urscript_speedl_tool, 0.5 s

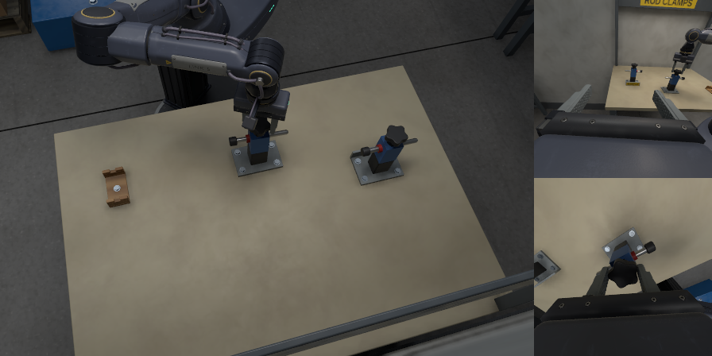R 30 906 557, 0 100 1, -98 0 20, 50. L 291 748 1126, 24 16 -96, -97 4 -24, 110. Base. Camera 1074, 5 90 42, 100 -5 0

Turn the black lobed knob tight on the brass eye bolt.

speedl(in_tool([0.001, 0.002, 0.000, 0.00, 0.00, 1.91]), a=5) # right
rq_move(153) # right
speedl(in_tool([0.000, 0.000, 0.000, 0.00, 0.00, 0.00]), a=5) # left
rq_move(0) # left
set_base([0.000, 0.000, 0.000])
